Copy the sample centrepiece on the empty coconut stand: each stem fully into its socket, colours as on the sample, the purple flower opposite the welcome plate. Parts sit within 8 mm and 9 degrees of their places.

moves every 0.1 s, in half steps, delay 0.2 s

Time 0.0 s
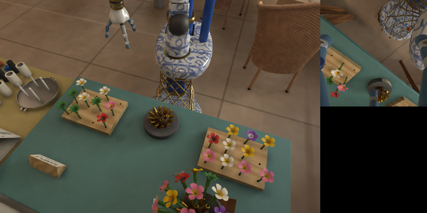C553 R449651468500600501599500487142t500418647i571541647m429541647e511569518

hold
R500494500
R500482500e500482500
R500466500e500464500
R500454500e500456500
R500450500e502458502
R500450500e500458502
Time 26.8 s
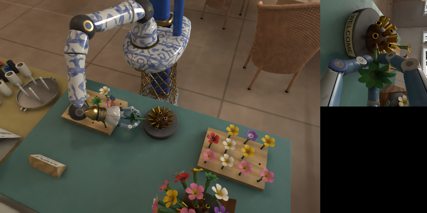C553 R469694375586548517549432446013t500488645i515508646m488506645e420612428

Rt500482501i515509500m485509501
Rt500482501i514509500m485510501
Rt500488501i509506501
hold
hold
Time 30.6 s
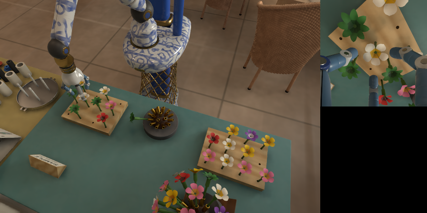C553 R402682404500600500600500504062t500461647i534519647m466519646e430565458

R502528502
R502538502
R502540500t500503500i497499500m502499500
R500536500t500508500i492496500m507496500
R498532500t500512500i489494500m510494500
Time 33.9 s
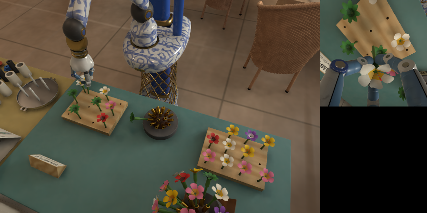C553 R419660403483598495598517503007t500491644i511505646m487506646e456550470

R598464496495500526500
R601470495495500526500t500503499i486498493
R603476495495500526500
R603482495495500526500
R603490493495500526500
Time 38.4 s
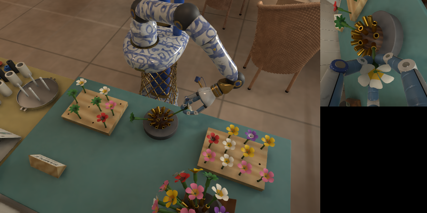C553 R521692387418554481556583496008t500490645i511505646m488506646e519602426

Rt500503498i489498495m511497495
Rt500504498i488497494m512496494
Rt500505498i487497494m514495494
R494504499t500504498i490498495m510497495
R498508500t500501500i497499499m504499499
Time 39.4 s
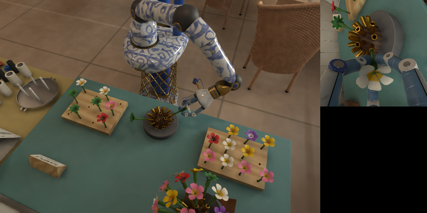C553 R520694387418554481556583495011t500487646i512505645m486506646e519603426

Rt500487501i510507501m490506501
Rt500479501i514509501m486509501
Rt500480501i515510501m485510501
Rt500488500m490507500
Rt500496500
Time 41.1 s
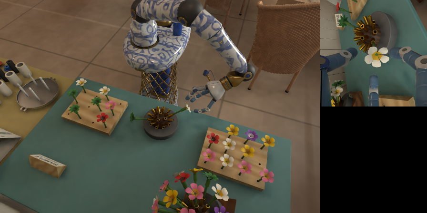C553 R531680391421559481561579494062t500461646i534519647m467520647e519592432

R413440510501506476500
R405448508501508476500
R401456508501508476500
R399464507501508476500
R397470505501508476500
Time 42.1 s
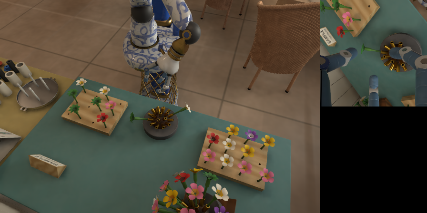C553 R484657396454588488588544485062t500461646i534519647m467520647e475552459

R393504504504508478500
R394510502504508478500
R394514502502508478500
R396520503502508478500
R398528503504508480500
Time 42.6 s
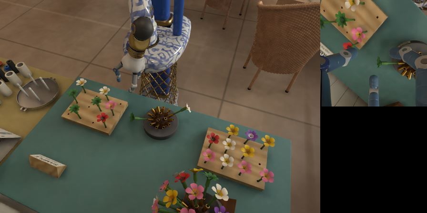C553 R456658397473596494595525479062t500461646i534519647m467520647e465550467

R400536501504508480500
R404544502504508480500
R408552501503506482500e422534471
R423562500503506486500
R439566501502504490500
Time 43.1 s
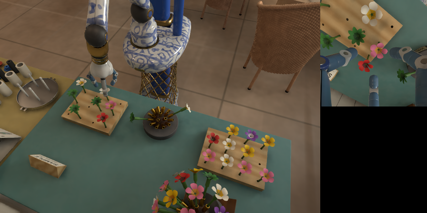C553 R430668398492600499596507472062t500461646i534519647m467520647e448556460

R463554501501502494500
R484538501
R496518501
hold
hold
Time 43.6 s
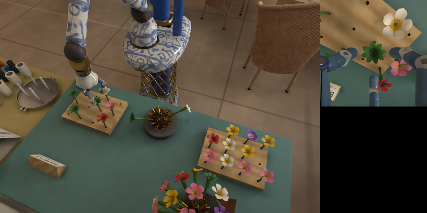C553 R419682398500600500595500470062t500461646i534519647m467520647e438563454

hold
R500514500
R498528500
R498538498
R500540498t500502500i498499500m502498500
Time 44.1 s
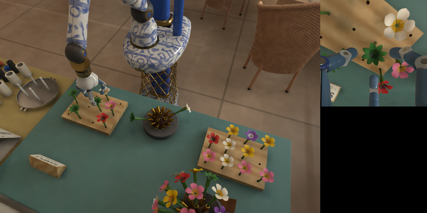C553 R419684398500600500595501470062t500461646i534519647m467520647e437564453

R500536500t500508500i493496500m507496500
R500530500t500511500i490494500m510494500
R500524500t500511500i490494500m510494500
R500518500t500511500i489494500m510494500
R500510500t500511500i489494500m510494500
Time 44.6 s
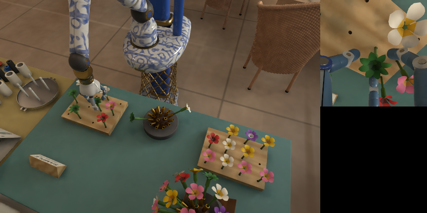C553 R419693398500600500595500470045t500470646i527515647m473515647e434569448

R500506500t500511500i489494500m511494500
Rt500506500i495497499m505497499
Rt500503499i494497498m506497498
Rt500501500i498499500m502499500
Rt500504501i496498501m503498501
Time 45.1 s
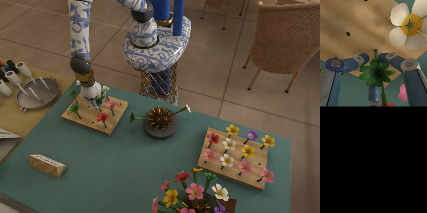C553 R419696398499600500595501470016t500484646i514508646m486508646e434569447

Rt500503501i501501501m499501501
Rt500500499i497499498m502499498
Rt500503497i492495495m508496495
Rt500506496i487493493m512493493
Rt500508496i487493493m512493494
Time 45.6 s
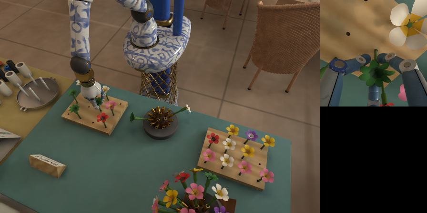C553 R419696398499600500595501470014t500486646i513507647m487508646e434569447

Rt500506497m511494494
Rt500504498m512495494
Ri487494493
hold
R498496502t500503499
R498486502
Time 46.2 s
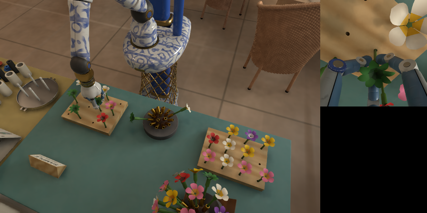C553 R419696398500600500595500470009t500489644i512506646m489506645e434570448

R500470500
R500444500500502500500
R504422503
R515406505500500500500i486496493m513497494
R529402506i486497493m513498494
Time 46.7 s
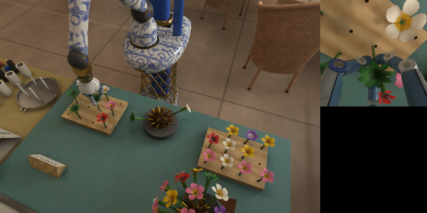C553 R419685398500600500595500469008t500489644i512505646m489505645e437564453

R549408509
R566418515i487498493
R584434516m513498494
R594448518500500500500t500502499
R600462519498500502500
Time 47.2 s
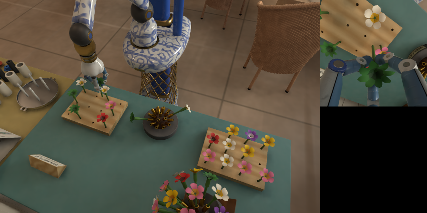C553 R433662401499600499595501469008t500489644i512505645m489505645e452552466

R606474520493500505500i486497493m513498494
R608486521490502510500
R608494521487504514500
R608502519483504515500m513499494
R606508520481504517500t500501500i486498494
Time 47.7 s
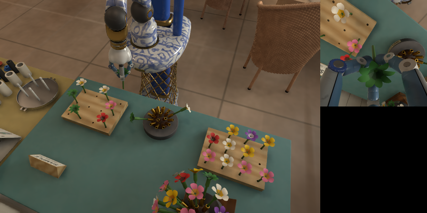C553 R461655405490599492594506467008t500489644i512505645m489505645e469547478

R604514520478504518500
R601520517478504520500
R597526514477504522500i485498493
R593530512476506520500
R592532509474506519500
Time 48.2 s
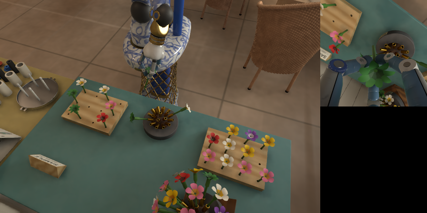C553 R487659410471592473591518462008t500489645i512506646m489506645e475547479

R590536509472504519500
R584542506472504521500
R580546505472506521500m513499494
R575552502472506521500
R567556499472504521500
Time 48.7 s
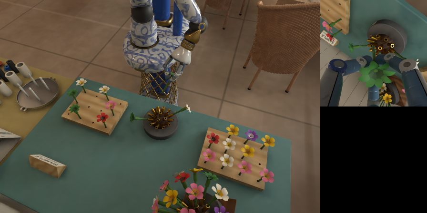C553 R510669411452575454585526453008t500489645i512506646m489506645e489559448

R551564489474502521500t500500499
R532566482476502518500i485498493
R510550478486502512500
R494530480493500505500t500500501
R488514488
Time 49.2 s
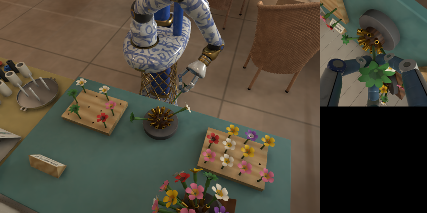C553 R521684408439554442578529445009t500489644i512506646m489506645e514583435

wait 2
Rt500501499
hold
R498502500
R498504502500498498500
R496504501503498496500
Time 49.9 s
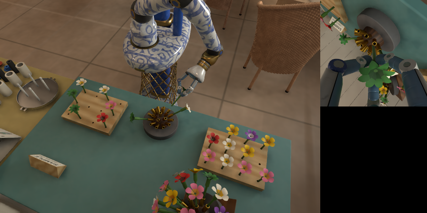C553 R520686406439553441578529445009t500488645i512506646m489506645e515584434

R496504499
R493506495
R492506490
R490506488
R490506488
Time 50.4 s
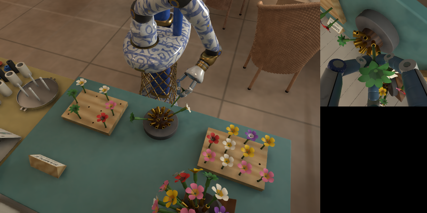C553 R519688405440555441579528446009t500488644i512506646m489506645e514584434

R492506486
R490506486
R486510487
R484512489
R484512489
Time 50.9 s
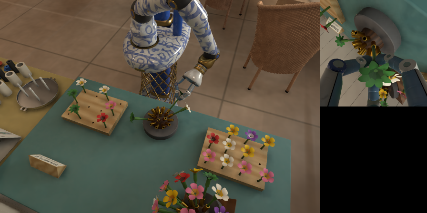C553 R516690402440555441579528446009t500488644i512506646m489506645e512585432

R486512489
R491506492
R496502497
hold
hold
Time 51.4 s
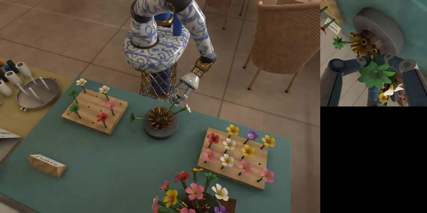C553 R513692400440555441579528446008t500489644i511506645m489506645e512586431

R502506500i489497495m509498496
R506512503i496500499m503500499
R504510503t500499500i501500500m500501500
Rt500498500i501501500m500502500
Rt500498500i502502500m500502500
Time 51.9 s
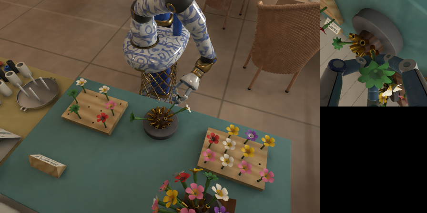C553 R514694400440554441579528446009t500488644i511505645m487505645e513588430

Rt500497500i503502500m500502500
Rt500494501i506504501m496504500
Rt500487501i511507501m489508500
Rt500482502i514509501m484510501
Rt500483501i514509500m485509501
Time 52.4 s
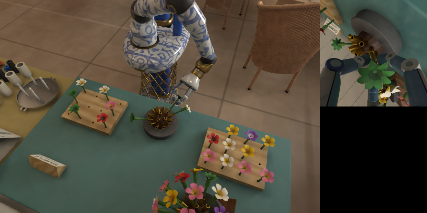C553 R514694400440555441579528446020t500483645i516508646m484509646e513588430

Ri510506500
hold
Rm499501500
hold
hold
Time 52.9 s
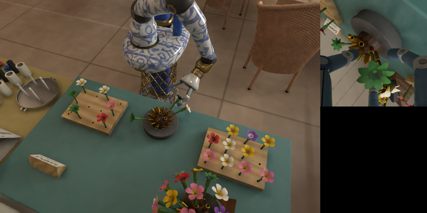C553 R514694400440555441579528446058t500464646i532518646m468518647e513588430

R510490510t500497500i502501500m498501500
R524478525
R539460542500500498500t500498500
R547444552e507468530
R534424547503502493500e481446533
R506414532505506485500e448422539
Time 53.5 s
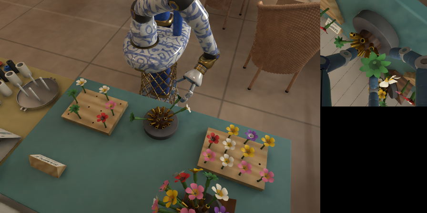C553 R520688407441555441580527446062t500461646i533519646m466519647e514583435

R464418507508508479500
R432428485510510478500
R411444473511510476500
R404456468510510478500
R402464467510510478500
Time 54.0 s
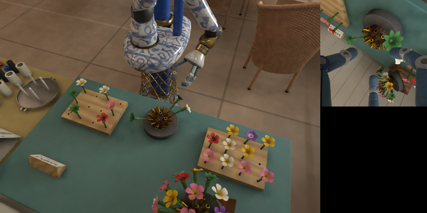C553 R514668410449568448580517443062t500461646i534519646m466520647e492560449

R398470466510512478500
R396478468510512480500
R396482468512510482500
R396486470512510482500
R393490472510510480500
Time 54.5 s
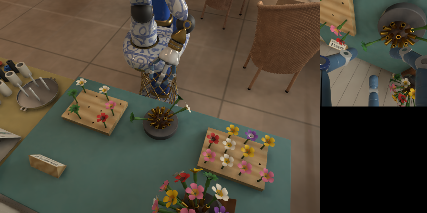C553 R488661402460583460577507436062t500461646i534519646m466519647e475549469

R391494473510510481500
R391496473511510484500
R393500476511510484500
R393504476511510484500
R392508479511510484500e437516470
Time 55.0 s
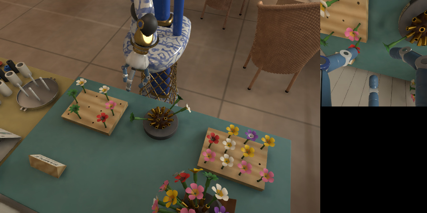C553 R460659395472592473571500429062t500461646i534519646m466519647e467548472

R392512481511510484500
R391514483511510486500
R393518484513510486500
R395524484513510486500
R395528486510512488500
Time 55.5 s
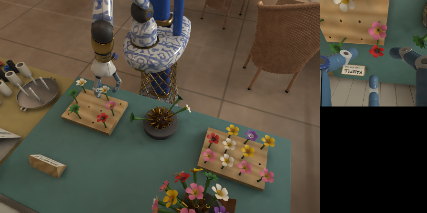C553 R431662389485598485563498423062t500461646i534519646m466519647e448554464

R396534488510510490500
R400542491510510490500
R412552493508508489500
R427558496507508493500
R455550500505504497500
